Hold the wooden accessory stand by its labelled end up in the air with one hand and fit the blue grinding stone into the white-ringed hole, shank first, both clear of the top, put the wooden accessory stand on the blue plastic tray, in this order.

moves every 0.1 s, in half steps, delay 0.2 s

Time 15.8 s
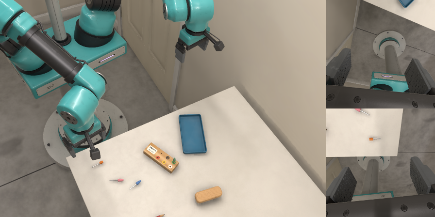C555 R453732374500600500423500436094 L534715459500600500422500437094

hold
L497504494499500499500
L492510485497498497497
L484522470494496495500
L475534450491494492497
L466546434488494489500
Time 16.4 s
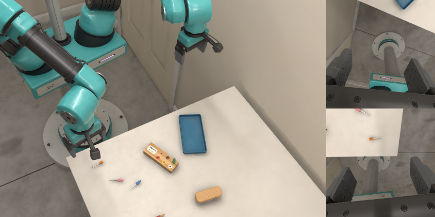C555 R453732374500600500423500436094 L533718456502600497423500436091

L461552424485492487497
L459554420484492485500
L458556418484492485497
L458558418484492485500
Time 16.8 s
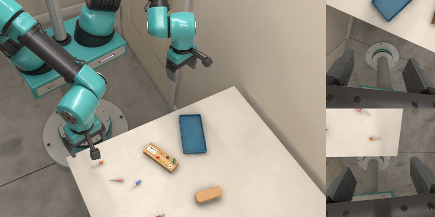C555 R453732374500600500423500436094 L525728440512599488427501432085

L456556417484492485497
L458556418484492485500
L458556416484490485497
L458556418484490485500
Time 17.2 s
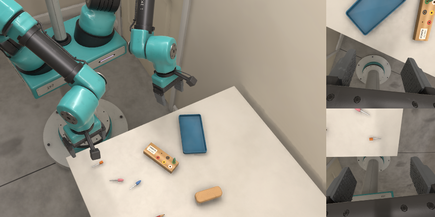C555 R453732374500600500423500436094 L515740423524595478431501427079

L459556417485492484497
L462556420485492484500
L467558424487492485500
L479556437490494488500
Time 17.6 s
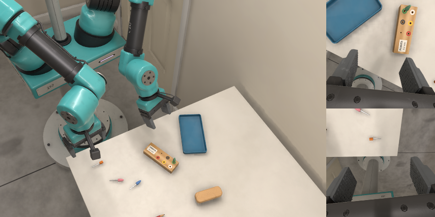C555 R453732374500600500423500437094 L506753405536588471437501423073

L492552449491496492500
L501540466494498495500
L506530481
L507516493
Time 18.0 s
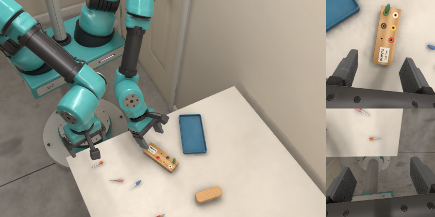C555 R453732374500600500423500436094 L503764394543584467439500421073

hold
hold
L500500500500500500497
L503504497500500500497
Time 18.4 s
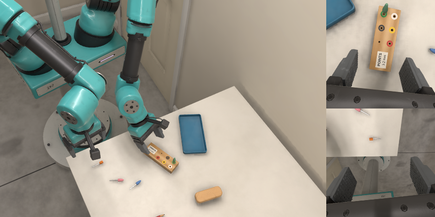C555 R453732374500600500423500437094 L504766393543584467439500421073

L503508494500502500496
L505516491
L504522490500500500495
L504530490
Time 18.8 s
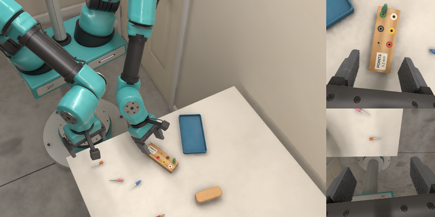C555 R453732374500600500423500437094 L505768392543584467439500421069

L505532491
L504528496
L501524499500502500497
L500516500
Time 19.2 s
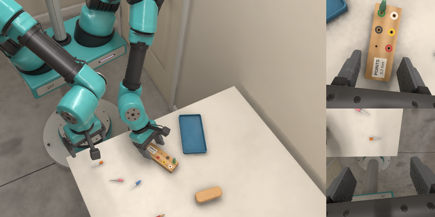C555 R453732374500600500423500436094 L506774391543584467439500421064

L500510500
hold
hold
L500500500500500500460
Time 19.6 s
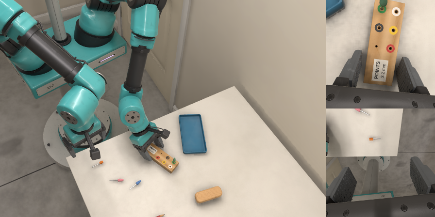C555 R453732374500600500423500437094 L506776390543584467438500421061

L500500500500500500460
L500500500500500500460
L500500500500500500490
L500500500500500500490
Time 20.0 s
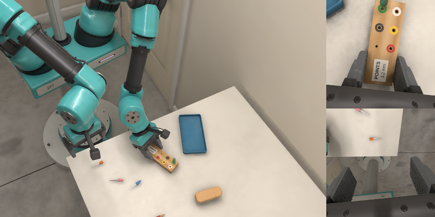C555 R453732374500600500423500437094 L506776390543584467438500421046

L500500500500500500490
hold
hold
hold
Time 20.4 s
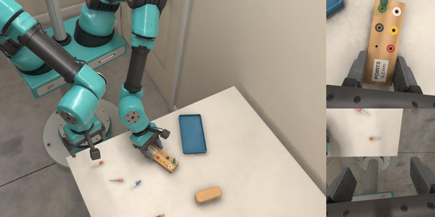C555 R453732374500600500423500437094 L506776390543584466438500421046

hold
R503502500500496503500 L500494500
R506506497500492506495 L500484500
R510510495500486508500 L501470501
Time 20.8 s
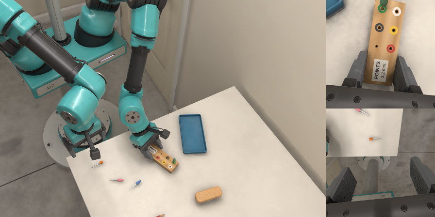C555 R453732374499600500423499436094 L506776390543584467438500421046

R515516495501480511491 L507458501500504500500
R520520493502474515500 L520450496500510500500
R521522492502470518495 L535450491500518500500
R522522490501470520500 L550456486500526500500
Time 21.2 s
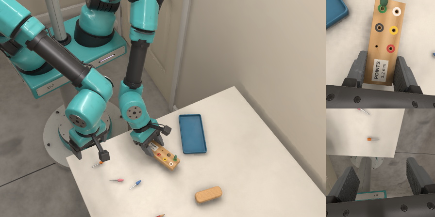C555 R456735373490600500434494425083 L508768390542584465436500424046

R524522492501470520494 L561462483497530500500
R522522490501470520500 L567468485497534500500
R522524490502468518495 L567470488500536500500
R524524489502468518500 L566474490500534500500
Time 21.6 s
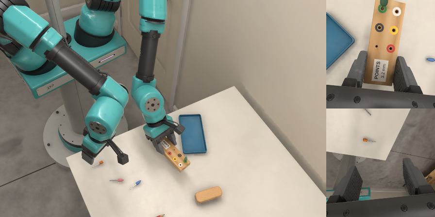C555 R461740371476597497454486412072 L520759387533584456420500440046

R524520489501470520494 L562478494499534499500
R520518493501476517500 L552486499499528499500
R515514495502480513500 L543490501500524500500
R512512492501482511500 L534492501501520499500
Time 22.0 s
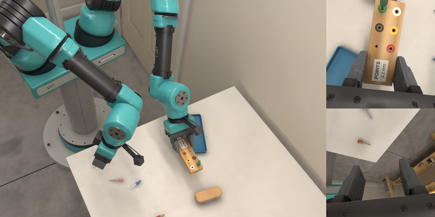C555 R466744369464593492477483404061 L533755386521584449408500461046

R512512492501482511495 L534494504501520499500
R512512492501484511500 L533496506500520500500
R514514494501484511500 L533498506500520500500
R514512494499482510494 L531500507501520499500
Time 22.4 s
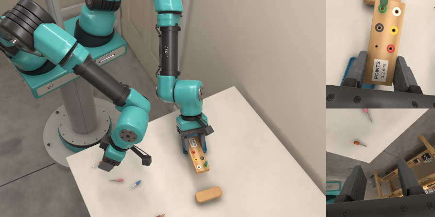C555 R469747368458590488491483402056 L541754387513584447403500475046

R514514494501480511500 L532502510501522499500
R517514494502478513500 L535502512500524500500
R518516492502476515495 L536502514500526500500
R522518490501474517500 L536504514500528500500
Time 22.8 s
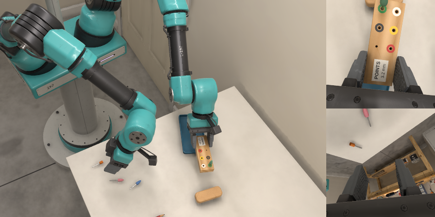C555 R472750366452586482507483402050 L548754389505584446400500491046

R524522489501470517494 L530504511500524500500
R525522487501470520500 L522504509500516500500
R525522487501470520495 L512500505500510500500
R525522487501468520500
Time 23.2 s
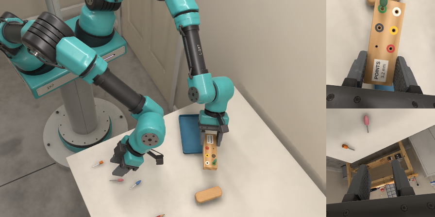C555 R477754364446579472530487405039 L554755391496584446400500508046

R525520487502468518494 L501500501
R526522489502470518500
R525524487501472517497
R525532487501476514500
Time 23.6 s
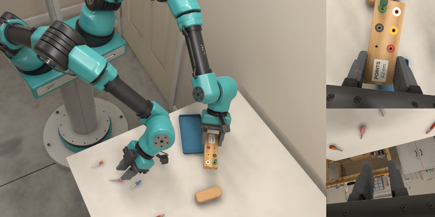C555 R483758361443572460552494415028 L555755391495584446401500510046

R525536490501482511500
R521538492500490506500
R517536494500494503500
R510526495
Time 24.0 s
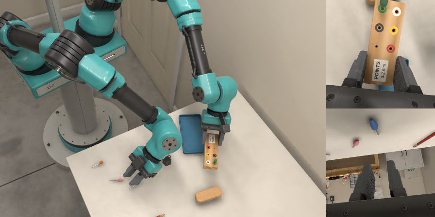C555 R488766359443567453563500423025 L555755391495584446400500510046

R507514498
R504506498
hold
R500500500
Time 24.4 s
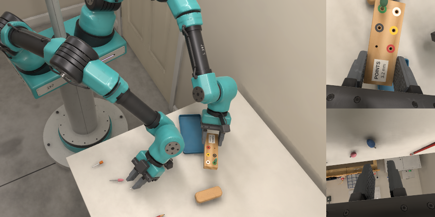C555 R489770358443567452564500423025 L555755391495584446400500510046

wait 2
R500504503
R502506504500502500497
R503508506
R503508506
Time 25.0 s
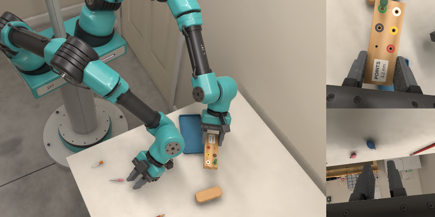C555 R489770359443567452564500423025 L555755391495584446401500510046

R502508504
R502508504
R502510507
R502510507500502500500
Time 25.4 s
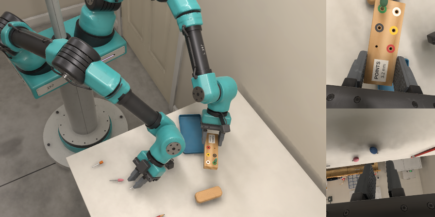C555 R490772360443567453564500423022 L555755391495584446400500510046

R502508504
R502508504500500500496
R502510504500500500500
R501512501500500500495
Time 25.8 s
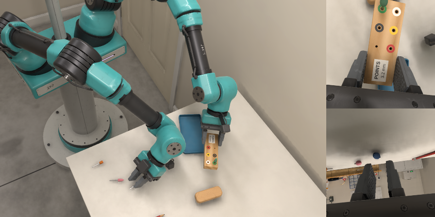C555 R490774361442567453563500422022 L555755391495584446400500510046

R501512499
R499510499
R500506500
R500504500
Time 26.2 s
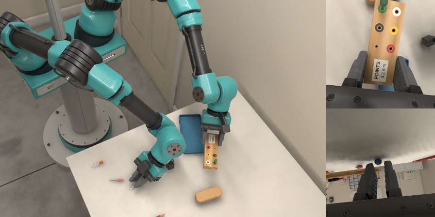C555 R491776361442567453563500422017 L555755391495584446400500510046

R500504500
R500506500
R500500500
hold
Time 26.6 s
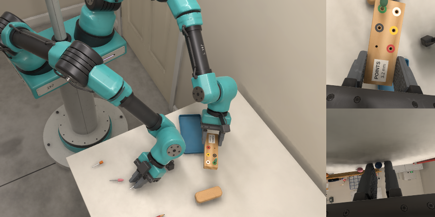C555 R491777361442567453563500422017 L555755391495584446400500510046

hold
hold
hold
hold
R500500500500500500484
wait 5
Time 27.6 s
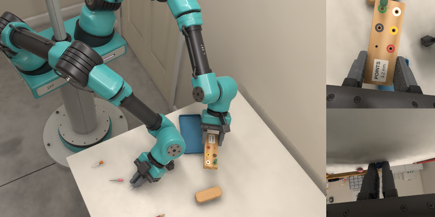C555 R491777361442567453563500422009 L555755391495584446401500510046

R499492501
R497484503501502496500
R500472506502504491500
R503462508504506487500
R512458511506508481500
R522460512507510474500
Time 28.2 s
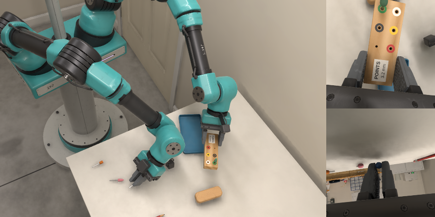C555 R490773362444570455562498421009 L555755391495584446401500510046

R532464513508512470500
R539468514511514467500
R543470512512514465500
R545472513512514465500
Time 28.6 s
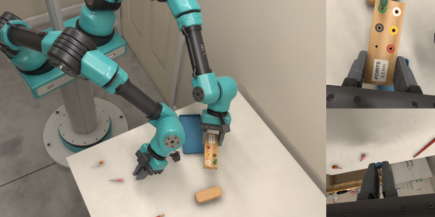C555 R496765365456582463554491416009 L555755391495584446400500510046

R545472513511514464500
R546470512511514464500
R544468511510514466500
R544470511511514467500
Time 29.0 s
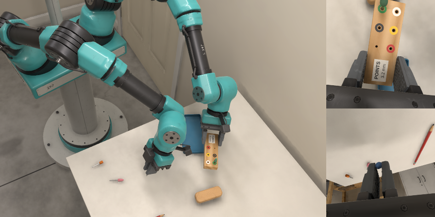C555 R505758367476594475542486410009 L555755391495584446401500510046

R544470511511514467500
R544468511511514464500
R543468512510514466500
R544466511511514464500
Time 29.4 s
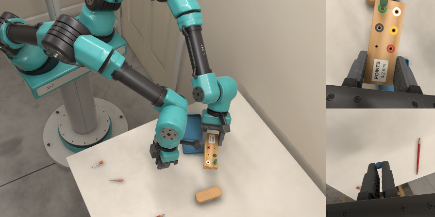C555 R515752370498599484528485405009 L555755391495584446400500510046

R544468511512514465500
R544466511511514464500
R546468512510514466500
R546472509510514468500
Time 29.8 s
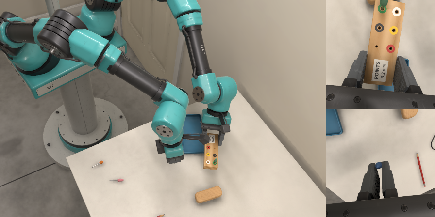C555 R525745372522597491514488402009 L555755391495584446400500510046

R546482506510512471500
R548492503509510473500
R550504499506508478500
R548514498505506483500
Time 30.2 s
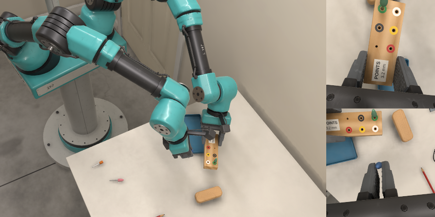C555 R535740374543590494501493400009 L555755391495584446400500510046

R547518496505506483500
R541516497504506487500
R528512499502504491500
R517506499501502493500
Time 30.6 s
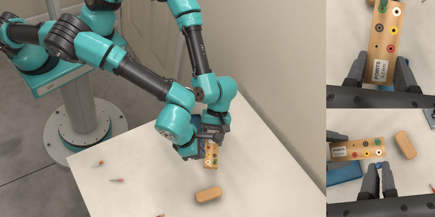C555 R545742373555584495496497400009 L555755391495584446400500510046

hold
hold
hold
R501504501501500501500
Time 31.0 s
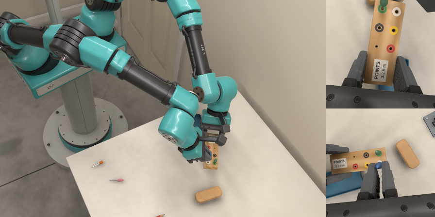C555 R548743373558581495494498400009 L555755391495584446400500510046

R501506501500500503500
R500508503500500506500
R500510503502500507500
R502512504502500507500
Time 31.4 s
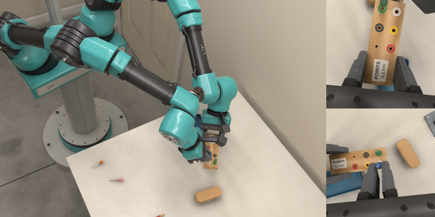C555 R548745374556583495494498400009 L555755391495584446400500510046

R502512504502500507500
R503508503503500506500
R500506500
R500502500
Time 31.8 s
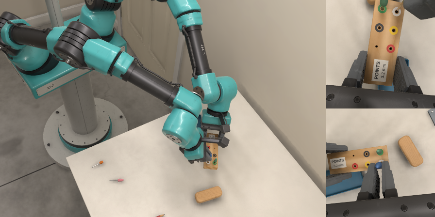C555 R549747374552585497494500400009 L555755391495584446400500510046

hold
hold
R500502500
R501504499500500503500
R500504497
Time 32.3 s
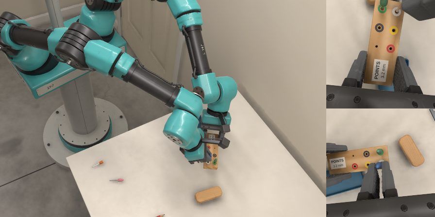C555 R549747374552586497494500400009 L555755391495584446400500510046

R500504500
R500504500
R500504500
hold
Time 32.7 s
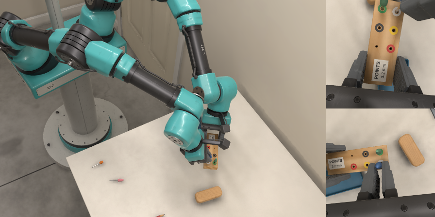C555 R549748374551586497494500400009 L555755391495584446400500510046

R501502499
R503502500
R501502501
R500500503500500500500
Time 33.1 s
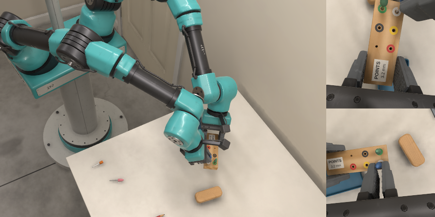C555 R549749374550586497494500400009 L555755391495584446400500510046

hold
R499502501
R497502500
R499502499
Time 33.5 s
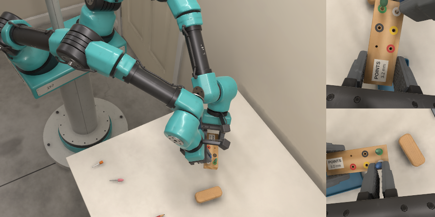C555 R549749374550586497494500400009 L555755392495584446400500510046

hold
R501504499
R501504501
R501508501
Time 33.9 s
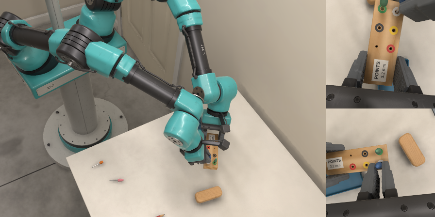C555 R549749374550586497494500400009 L555755391495584446401500510046

R500508500
R500510500
R500508500
R500508500
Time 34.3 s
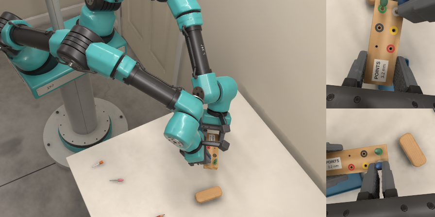C555 R549751374550586497494500400009 L555755391495584446400500510046

R500506500
R500504500
hold
hold
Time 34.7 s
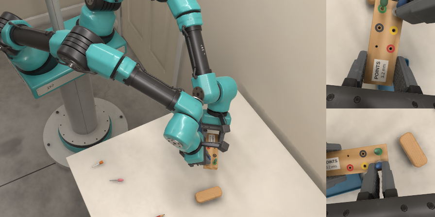C555 R549752374551586497494500400009 L555755391495584446400500510046

hold
R500502500500500500510
R500502500500500500507
hold
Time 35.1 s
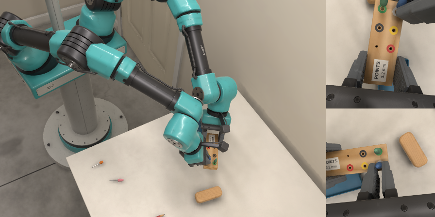C555 R549752374551586497494500400014 L555755391495584446401500510046

hold
R497498500
R492498500
R479496500
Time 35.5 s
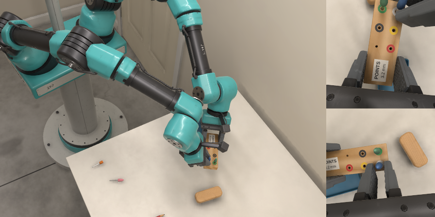C555 R549752374551586497494500400016 L555755391495584446400500510046

R463494502
R448490501500500503505 L497500506
R433488499500500506500 L494502513
R420484495502500510514 L489506527500498500500
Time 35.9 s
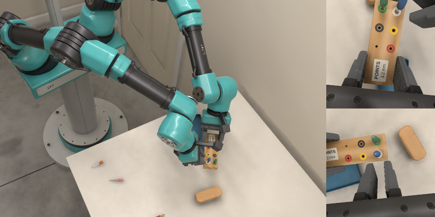C555 R541751374550587497494500400016 L555755392495584446401500510046

R409480493501500514500 L481510545500496500500
R409476493501500517508 L472512564500496503500
R420478493502500515500 L465514574500496503500
R437484492502500513500 L464518581500494503500
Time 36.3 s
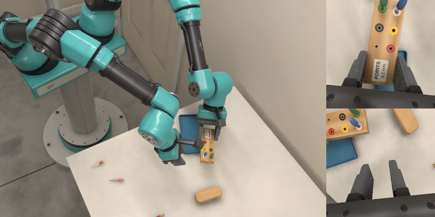C555 R523747373542591498494500400038 L551757401495584446400500508046

R459490495500500508500 L464520581501494501500
R479496500 L468524571501494501500
R492498500500500503500 L476528554500494503500
R500500500500500503503 L486532536502492504500
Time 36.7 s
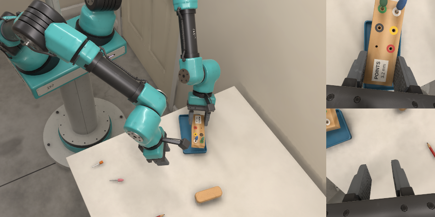C555 R513744372537593498494500400038 L543762418497584446400498503046

L495534514502494504500
R500500500 L500528503500496503500
L501520499500496500500
L501510499
